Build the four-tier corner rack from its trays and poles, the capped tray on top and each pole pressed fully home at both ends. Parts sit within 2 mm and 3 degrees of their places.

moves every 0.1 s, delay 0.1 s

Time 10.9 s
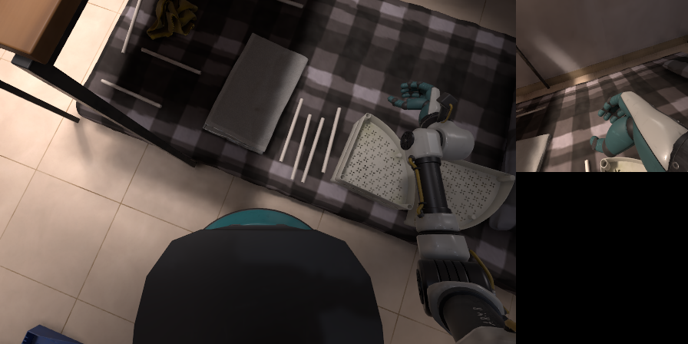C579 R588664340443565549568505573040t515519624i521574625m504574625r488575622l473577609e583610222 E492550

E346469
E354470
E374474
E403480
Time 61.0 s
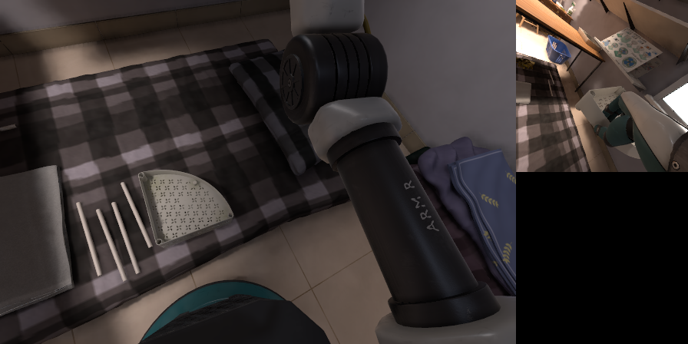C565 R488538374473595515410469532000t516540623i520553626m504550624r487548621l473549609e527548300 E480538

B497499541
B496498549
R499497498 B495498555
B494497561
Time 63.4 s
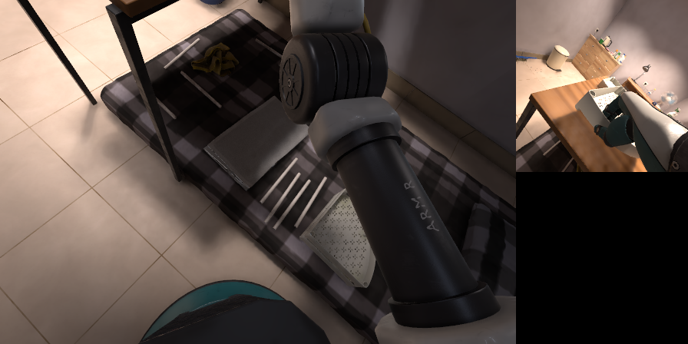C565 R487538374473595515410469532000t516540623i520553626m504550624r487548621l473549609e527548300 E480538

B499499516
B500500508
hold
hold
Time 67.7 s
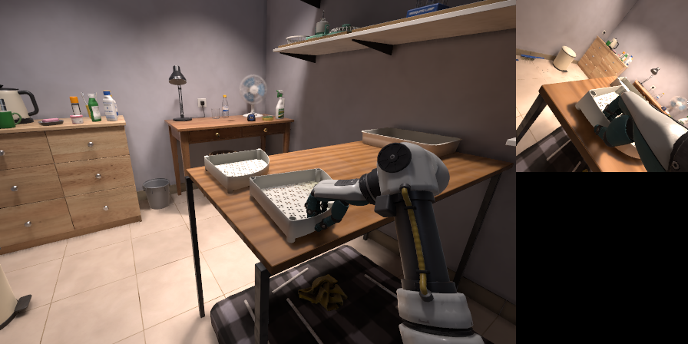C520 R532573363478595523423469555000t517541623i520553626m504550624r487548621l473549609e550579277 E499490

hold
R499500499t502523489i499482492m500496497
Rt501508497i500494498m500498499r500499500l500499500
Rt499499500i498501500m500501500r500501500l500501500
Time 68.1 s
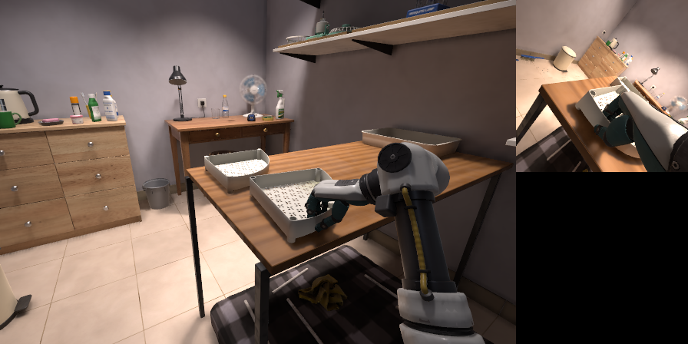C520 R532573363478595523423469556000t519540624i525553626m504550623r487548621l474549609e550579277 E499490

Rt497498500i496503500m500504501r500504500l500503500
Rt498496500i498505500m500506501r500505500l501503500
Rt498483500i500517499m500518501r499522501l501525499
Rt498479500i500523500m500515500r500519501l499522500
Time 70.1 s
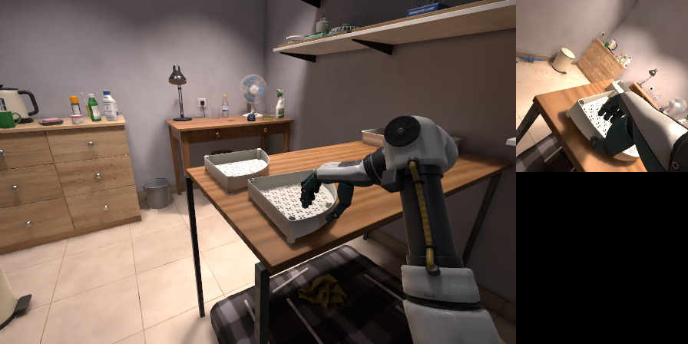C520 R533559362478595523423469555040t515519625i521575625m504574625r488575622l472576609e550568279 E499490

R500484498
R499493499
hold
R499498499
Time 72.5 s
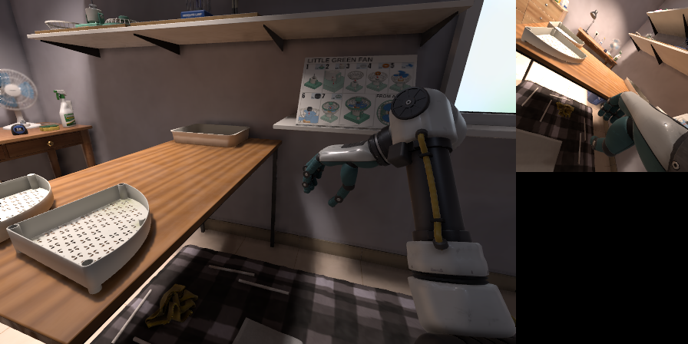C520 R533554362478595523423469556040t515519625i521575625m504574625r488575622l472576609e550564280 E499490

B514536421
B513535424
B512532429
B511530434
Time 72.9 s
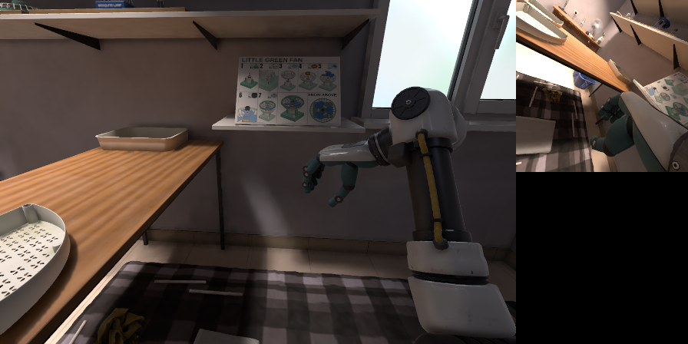C520 R533554362478595523423469556040t515519625i521575625m504574625r488575622l472576609e551564280 E499490

B510527440
B509525447
B508521454
B506518462
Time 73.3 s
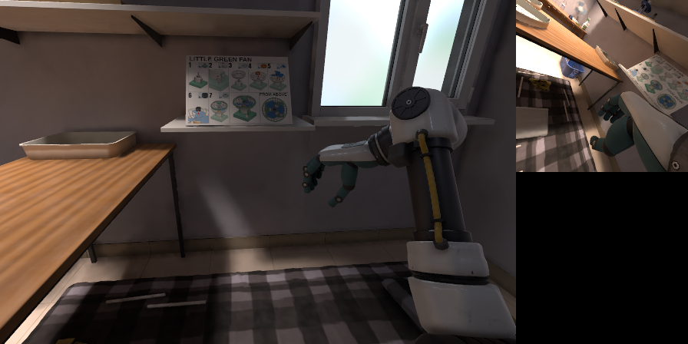C520 R533554362478595523423469556040t515519625i521575625m504574625r488575622l472576609e551564279 E499490

B504514470
B503510478
B502506487
hold
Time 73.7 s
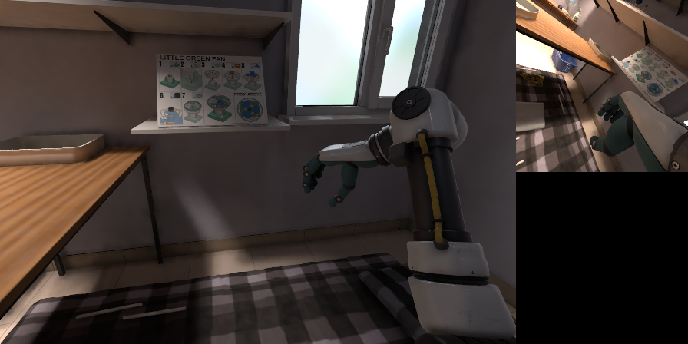C520 R533554362478595523423469555040t515519625i521575625m504574625r488575622l472576609e551564279 E499490

hold
hold
hold
E496510
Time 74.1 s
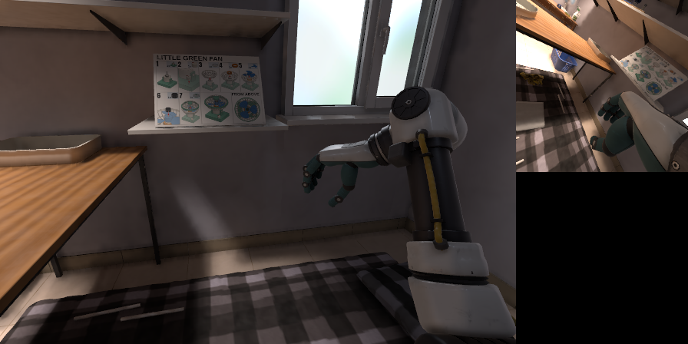C520 R533554362478595523423469556040t515519625i521575625m504574625r488575622l472576609e550564279 E499490

E486535
E474569
E462600
E456618
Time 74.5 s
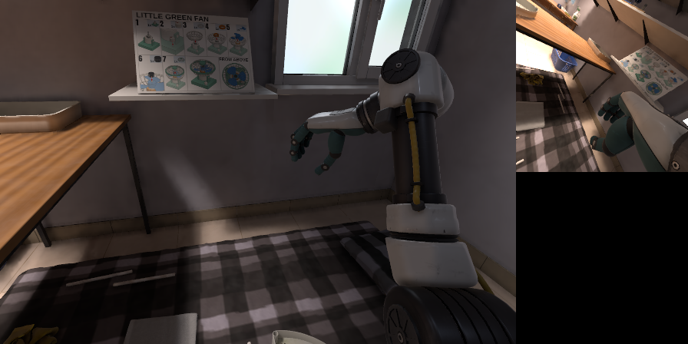C533 R523549365477595521419469550040t515519625i521575625m504574625r488575622l472576609e546559284 E494503

E456618
E463598
E475564
hold
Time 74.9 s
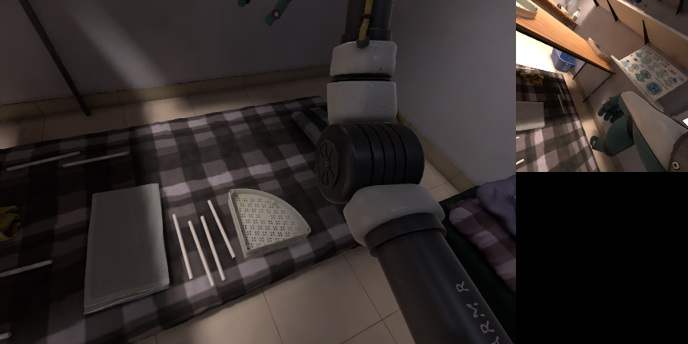C557 R501540372474595518413469538040t515519625i521575625m504574625r488575622l472576609e536551295 E485528

hold
hold
hold
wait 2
R502509498499503501500
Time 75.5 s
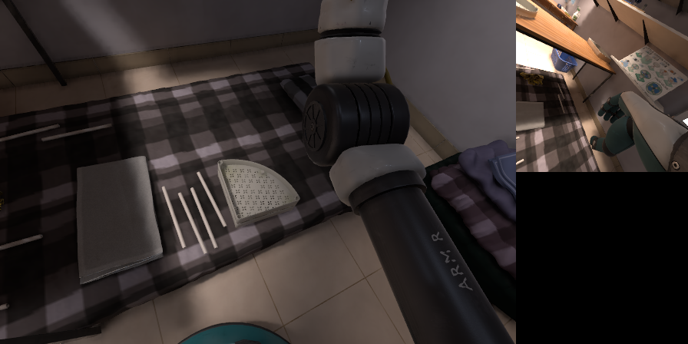C559 R499539373474595517412469536040t515519625i521575625m504574625r488575622l472576609e534550296 E484531

R505521498497506502500
R510535498496509504500
R514542497497512505500
R518549495498513505500
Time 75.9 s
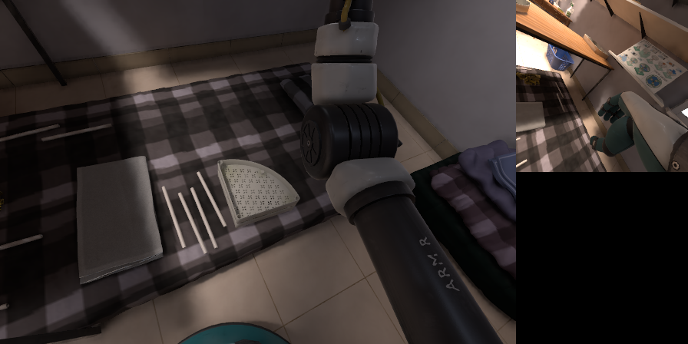C559 R502550372471594516417467546040t515519625i521575625m504574625r488575622l472576609e538565294 E484531

R519552493499514505500
R520551492502513505500
R521552491504511504500
R521551491505509503500
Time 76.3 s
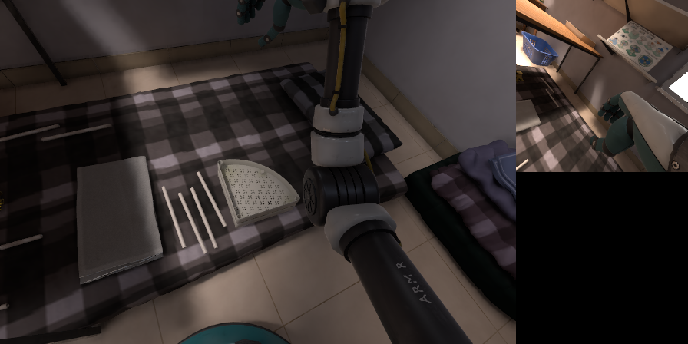C559 R510572370468592523430461560040t515519625i521575625m504574625r488575622l472576609e547589283 E484531

R521552490505508502500
R520552490506507501500
R519553489505505501500
R517553489504504500500
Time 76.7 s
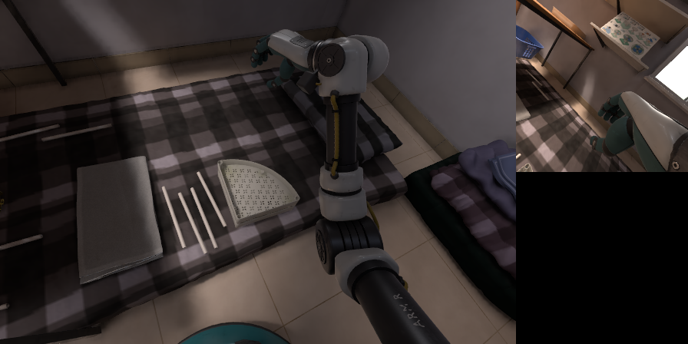C559 R518594367469589533438454564040t515519625i521575625m504574625r488575622l472576609e557606267 E484531

R517552489503503499500
R516552488502503499500
R517552487501502499500
R517552486500502499500
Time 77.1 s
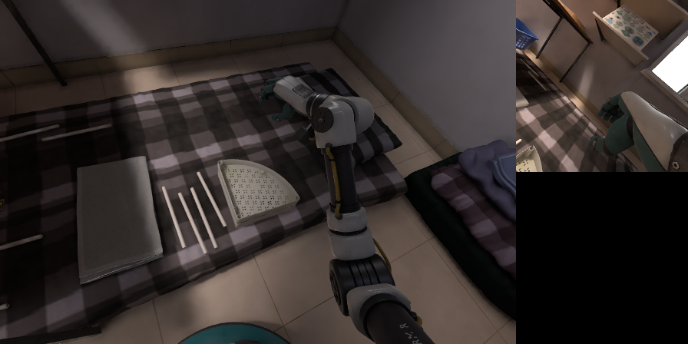C559 R525616362471588538441452565040t515519625i521575625m504574625r488575622l472576609e564613254 E484531

R517551485499502498500
R517550483498503498500
R517550482498503498500
R518549481497503499500
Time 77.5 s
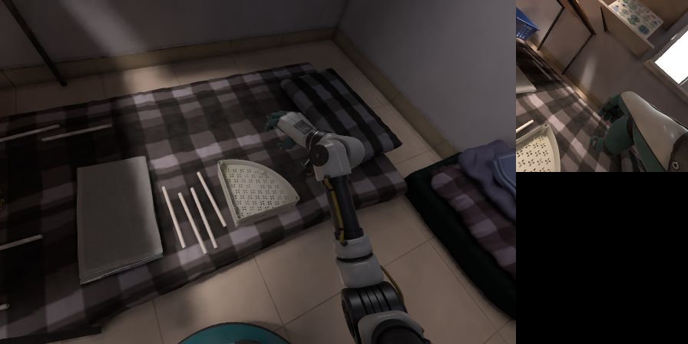C559 R533638356474589537442455568040t515519625i521575625m504574625r488575622l472576609e569617243 E484531

R518549479497503499500
R519547478497503498500
R519546476496503498500
R520545475495503498500
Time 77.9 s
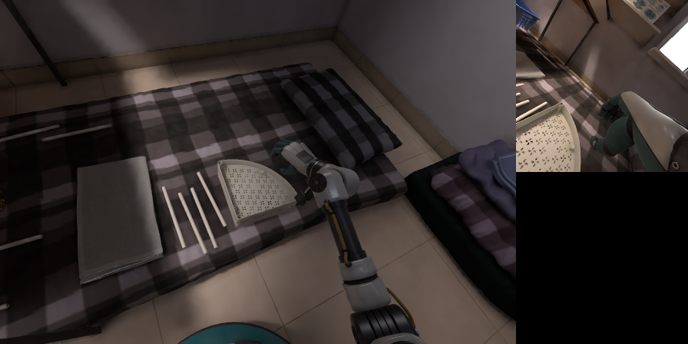C559 R541659347478591534444459572040t515519625i521575625m504574625r488575622l472576609e573619234 E484531

R520544474495504498500
R519541473495504498500
R517536474496503498500
R514528479497502498500
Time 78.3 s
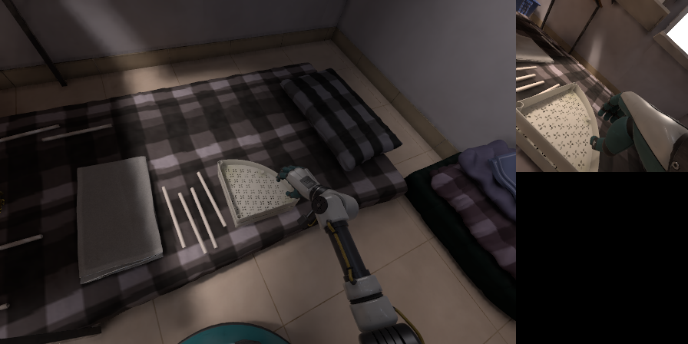C559 R549678337481594529448466578040t515519625i521575625m504574625r488575622l472576609e575619227 E484531

R510519485497502499500
R506509491
hold
R500498500
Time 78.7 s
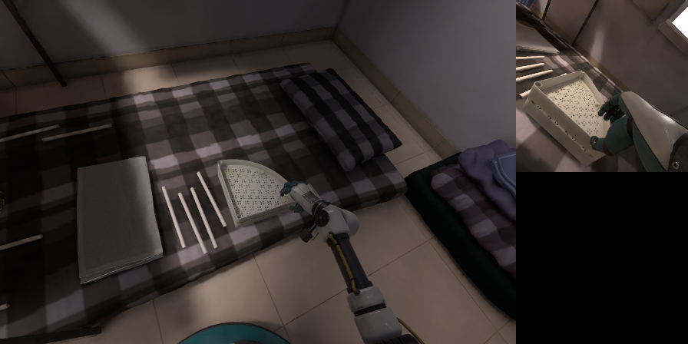C559 R552685331483595526449469580040t515519625i521575625m504574625r488575622l472576609e576619225 E484531

R499498500500500499500
hold
hold
hold
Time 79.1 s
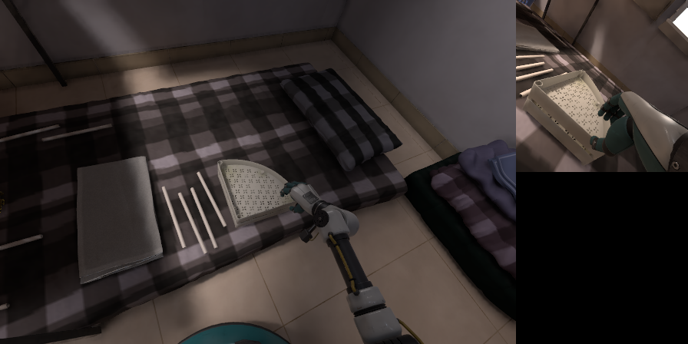C559 R552685331483595526449469580040t515519625i521575625m504574625r488575622l472576609e576619225 E484531

hold
R500498500
R500497501
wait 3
R498507500
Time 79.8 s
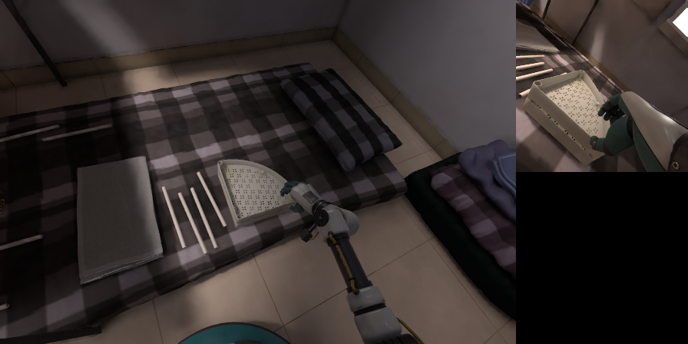C559 R552685331483595526449469580040t515519625i521575625m504574625r488575622l472576609e576619225 E484531

R497517501
R497524501
R498524501
R499522501
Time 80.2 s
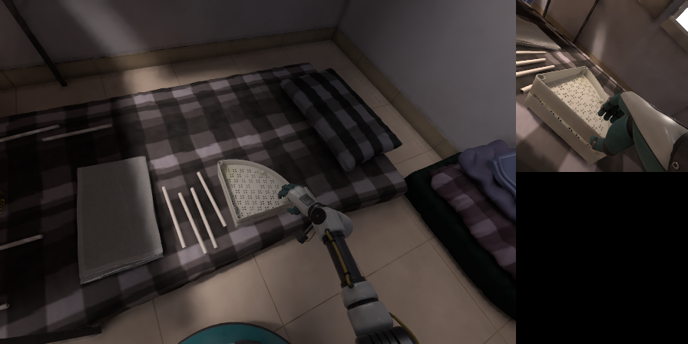C559 R552694332483595526449469580040t515519625i521575625m504574625r488575622l472576609e572620230 E484531

R499520501
R499518500
R499515499
R499508499
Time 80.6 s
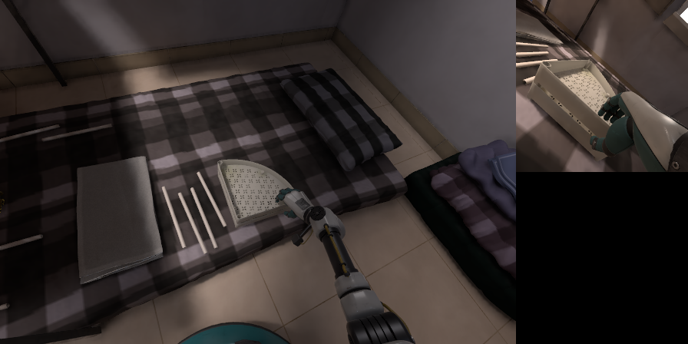C559 R551703332483595526449469580040t515519625i521575625m504574625r488575622l472576609e569620235 E484531

hold
hold
hold
Rt500505500i500495500m500495500r500495500l500496500
hold
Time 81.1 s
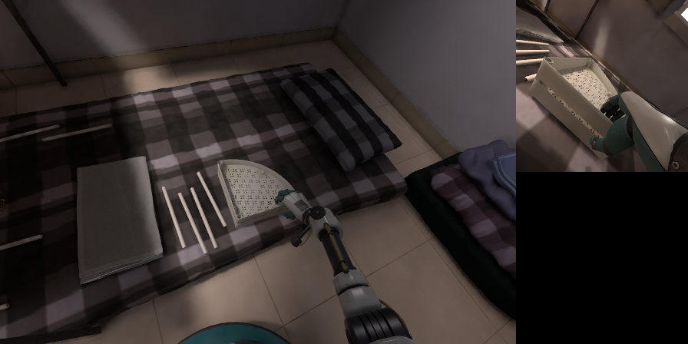C559 R551704332483595526449469580037t515521625i521573625m504573625r488574622l472575609e569619236 E484531

Rt500505500i500495500m500495500r500495500l500496500
Rt500505500i500495500m500495500r500494500l500495500
Rt500505500i500495500m500495500r500495500l500495500
Rt499505500i500495500m500495500r500494500l500495500
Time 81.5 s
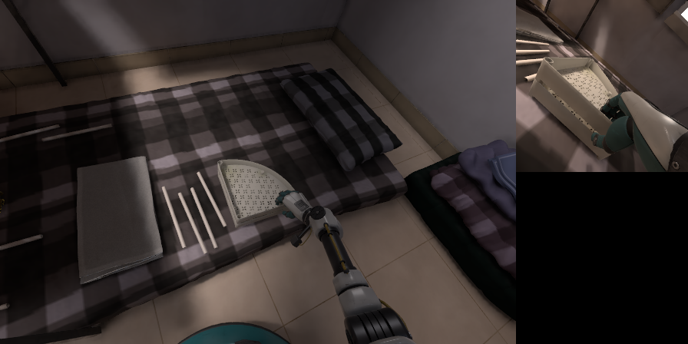C559 R551704332483595526449469580023t516527625i521566625m504566625r488566622l473569609e569619236 E484531

Rt499505500i500495500m500495500r500494500l500495500
Rt500505500i500495500m500495500r500494500l500495500
Rt500505500i500495500m500495500r500494500l500494500
Rt500505500i500495500m500494500r500494500l500494500
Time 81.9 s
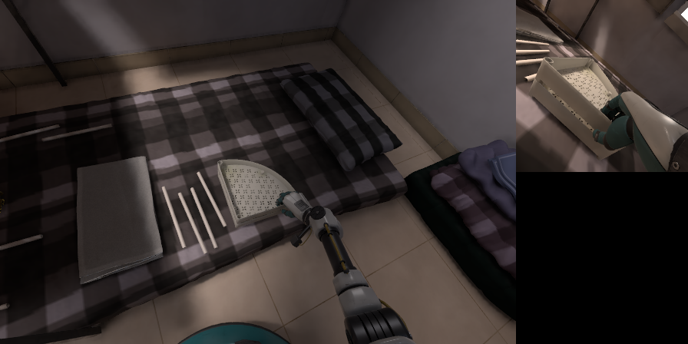C559 R551704332483595526449469580011t515533625i521560626m504559626r488558622l473562609e569619236 E484531

Rt500505500i500494500m500494500r500494500l500494500
Rt500505500i500494500m500494500r500494500l500494500
Rt500505500i500494500m500495500l500494500
Rt500502499i500498499m500499499r500495499l500493500
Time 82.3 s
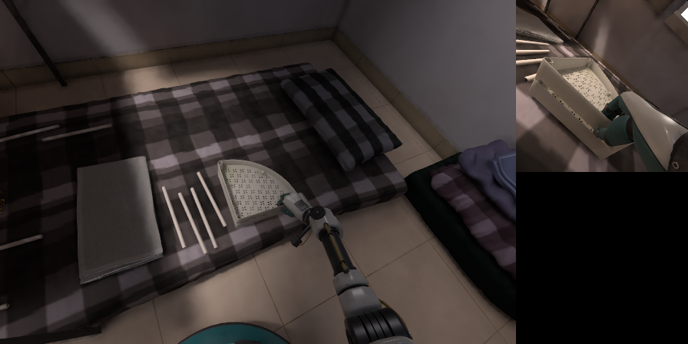C559 R551704332483595526449469580001t515538625i522555627m504552626r488551622l472555610e569619236 E484531

Rt501515494i499491496m501497498
Rt503528487i498485493m501494496r500498500
R500497500t505535481i498480490m501491495r501495498
Rt504533482r501494497
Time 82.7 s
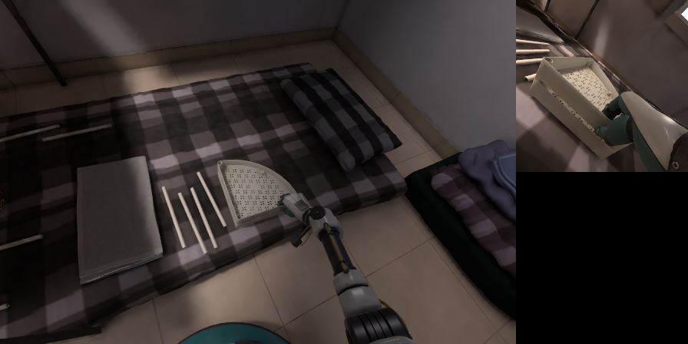C559 R551704332484595526449469580000t516541624i520554626m505552625r487549622l472550610e569619236 E484531

R500497500t504532483m500491495
Ri499479490
hold
hold
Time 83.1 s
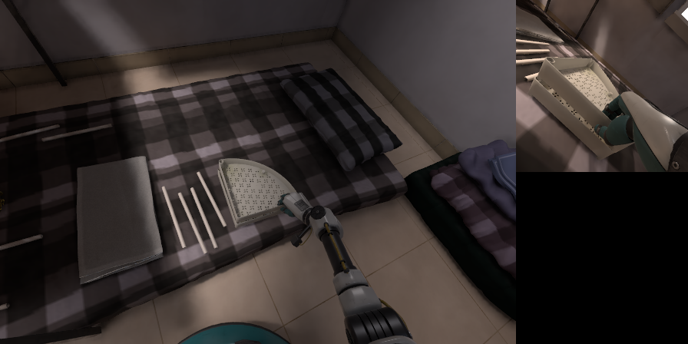C559 R551704332484595526449469580000t515541624i520554625m503551624r487548621l472550610e569619236 E484531

R500490499
R500482499
R500476499
R499475500
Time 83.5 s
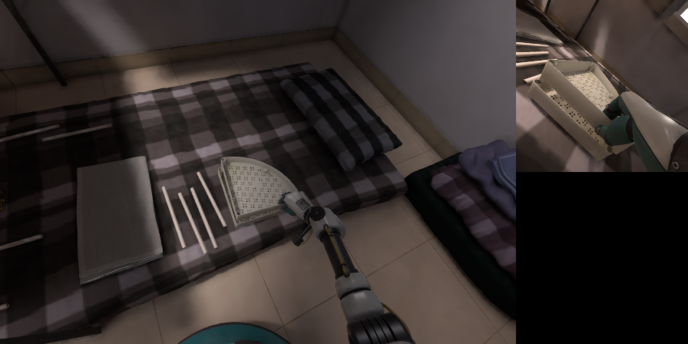C559 R551699332484595526448470580000t515541624i519555626m503551624r487547621l472550610e570620232 E484531

R499476500
R499479499
R500486499
hold
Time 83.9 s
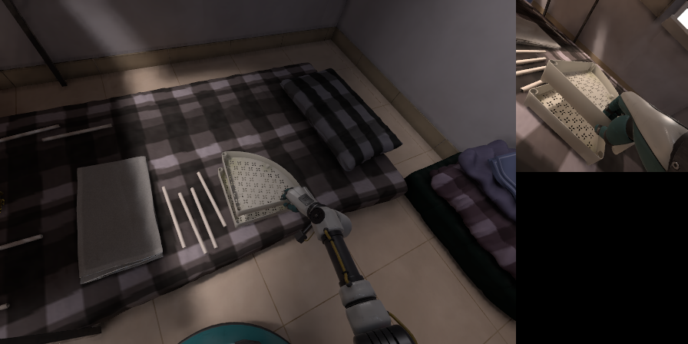C559 R551691332484595526449470580000t515541624i519554626m503551624r487547621l472550610e572620228 E484531

Rt503531483
R499498499501500501500
hold
hold
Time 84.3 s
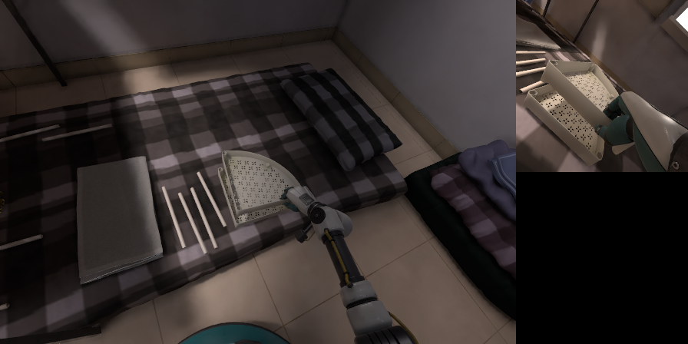C559 R551691332483595526449469580000t515541623i519555626m503551624r487547621l472550610e573620228 E484531

Rt505531484
hold
hold
hold
Rt504531484m501492496r501497499
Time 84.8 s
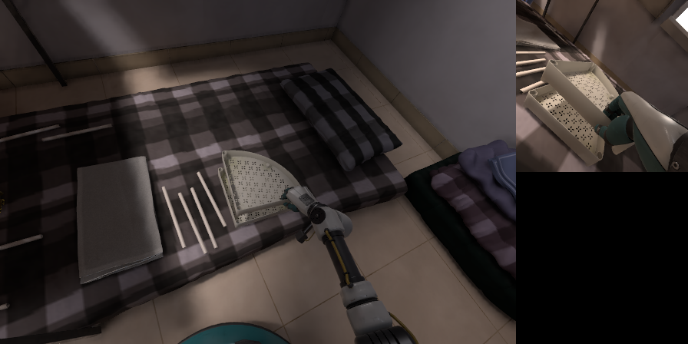C559 R551691332483595526449469580000t516541624i519555626m503551624r487547621l472550610e573620228 E484531

hold
hold
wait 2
R504488499501502503500
R510478499500505505500
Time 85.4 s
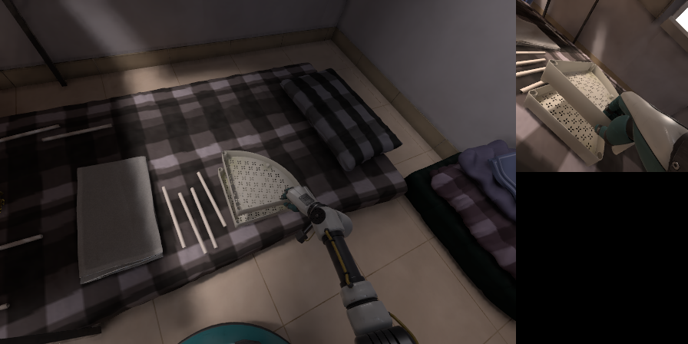C559 R551691332483595526449469580000t516541624i519555626m503550624r488547621l472550610e573620228 E484531

R523476504499509505500
R534481509498514503500
R545489514497517500500
R549496515496517498500
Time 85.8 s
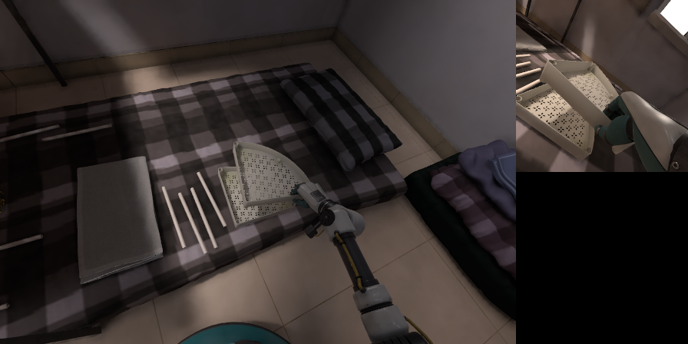C559 R562684335482595526463469588000t516541624i519555626m503550624r488547621l472550610e581617226 E484531

R553498513495516497500
R554496508494516498500
R551491502493514500500
R545486497492512502500
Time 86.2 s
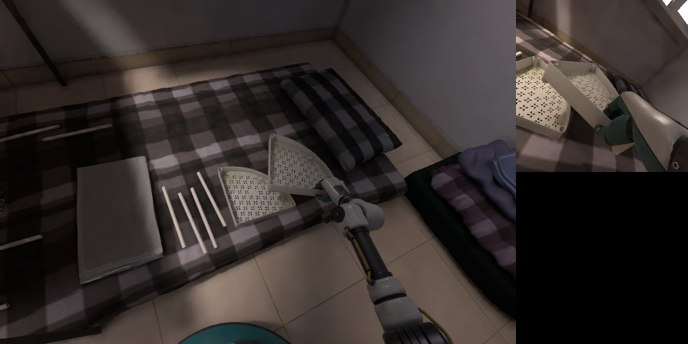C559 R584683339490597521484478596000t516541624i519555626m503550624r488547621l472550610e587613231 E484531

R534484494493509503500
R522485493495507503500
R510490495
R503495497499501500500
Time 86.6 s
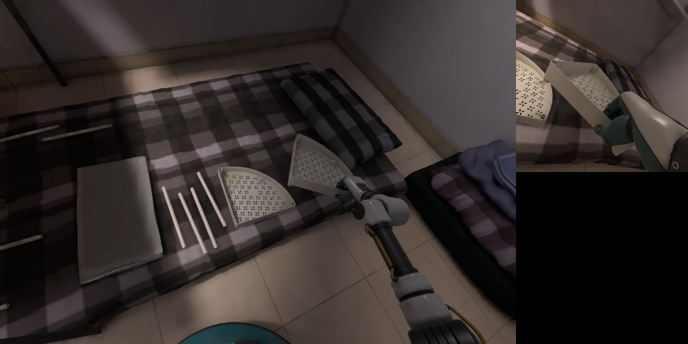C559 R597678336489598513497487599000t516541624i519555626m503550624r488546621l472550610e594608230 E484531

R500497499
hold
hold
B501501504
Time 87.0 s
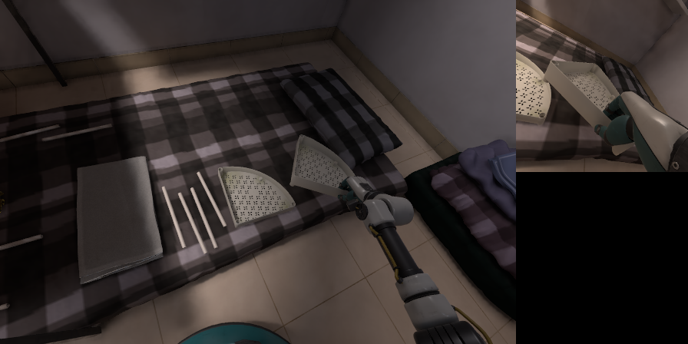C559 R598678336489599512497487599000t516541624i519555626m503550624r488546621l472550610e594608230 E484531

B503502513
B506503523
B509504533
B511505542
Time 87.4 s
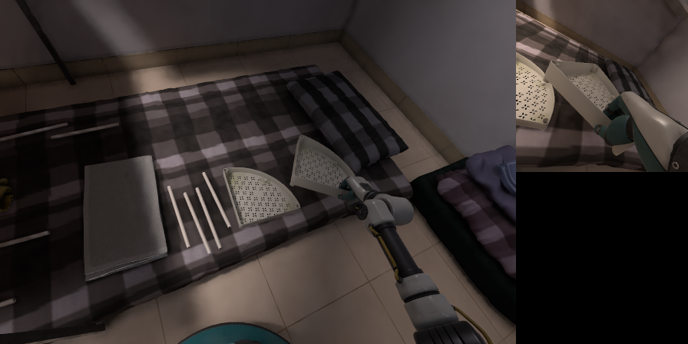C559 R597678336489599512497487599000t516541624i519555626m503550624r488546621l472550610e593608232 E483531

B513506550
B515507558
B516508565
B518509571
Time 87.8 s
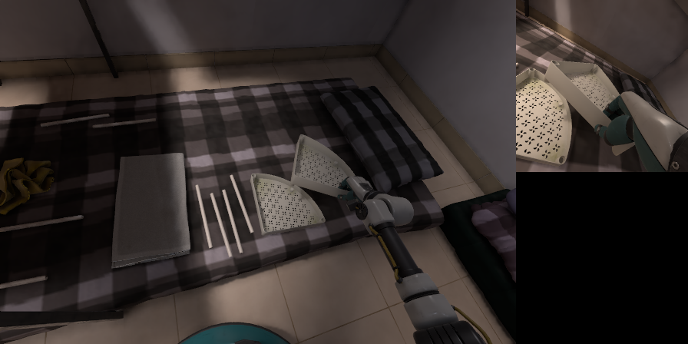C559 R597678336489599512497487599000t516541624i519555626m503550624r488546621l472550610e592608233 E483531

B519510576
B520511580
B520511582
B521511584
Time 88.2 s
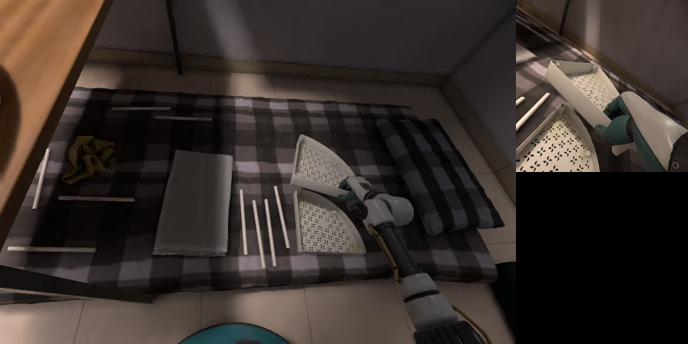C559 R597678336489599512497488599000t516541624i519555626m503550624r488546621l472550610e591608234 E484531

B521511585
B521511584
B520511582
B520510579
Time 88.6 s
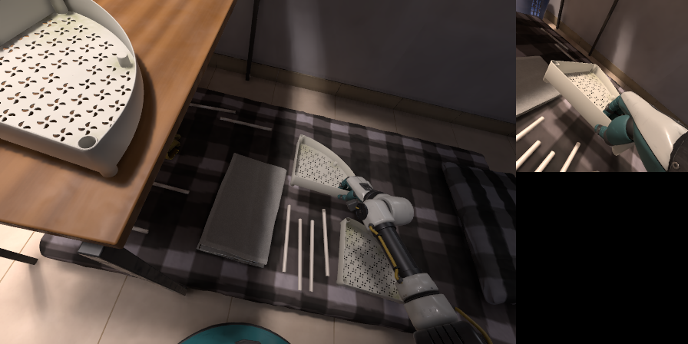C559 R597678336489599512497488599000t516541624i519555626m503550624r488546621l472550610e592608233 E484531

B519509574
B517509569
B515508562
B514507556
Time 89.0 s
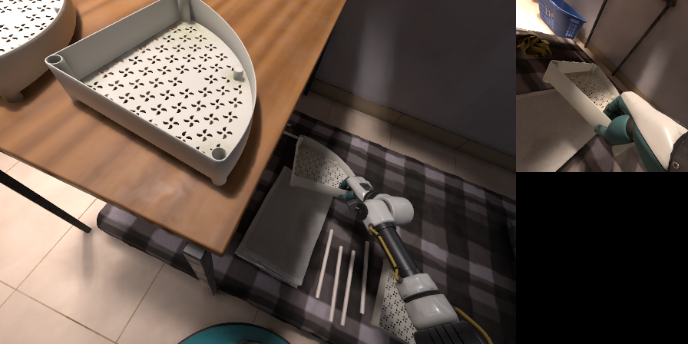C559 R597678336489599512497488599000t516541624i519555626m503550624r488546621l472550610e592608232 E484531

B512506547
B510505539
B508504530
B505502521
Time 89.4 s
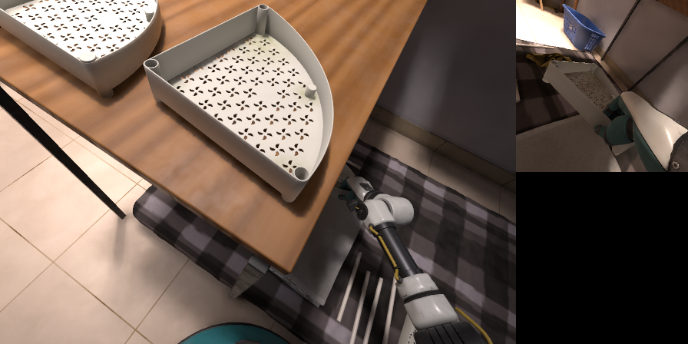C559 R598678336489599512497488599000t516541624i519555626m503550624r488546621l472550610e594608231 E484531

B503501511
hold
hold
hold
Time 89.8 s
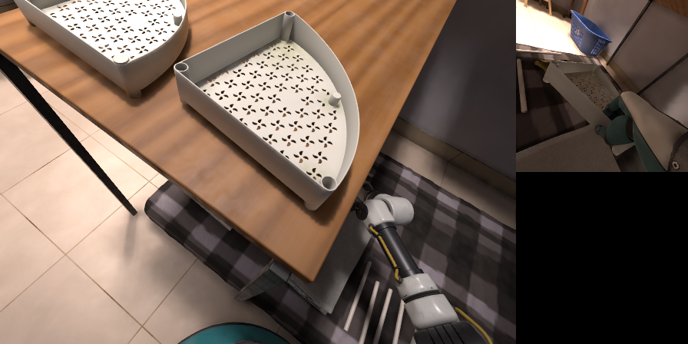C559 R598678336489599512497488599000t516541624i519555626m503550624r488546621l472550610e594608230 E484531

hold
R501497499
R508498495500503499500
R517498491499507498500
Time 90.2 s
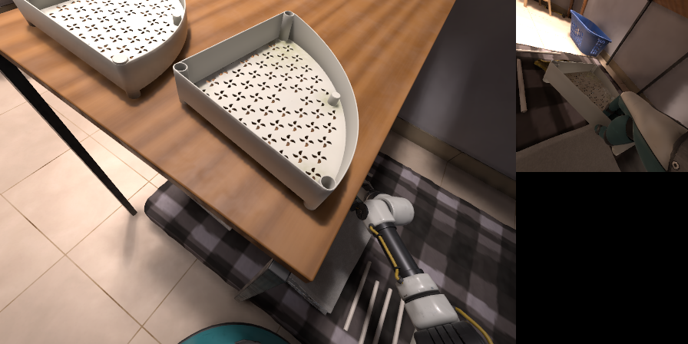C559 R599678335490599512498488599000t516541624i519555626m503550624r488546621l472550610e595608230 E484531

R529496491498511498500
R538494494499515498500
R545494497499518499500
R546497497499519500500
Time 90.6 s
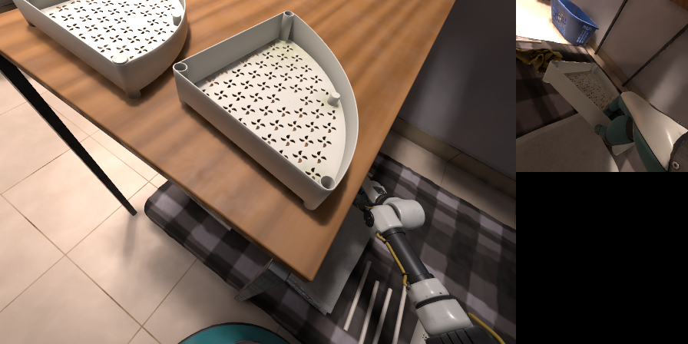C559 R613678332494599510517491598000t516542624i519555626m503550624r488546621l472550610e598605228 E484531

R547498496499519500500t505531484
R547500492499519499500
R546503488498519497500
R542507484496518496500
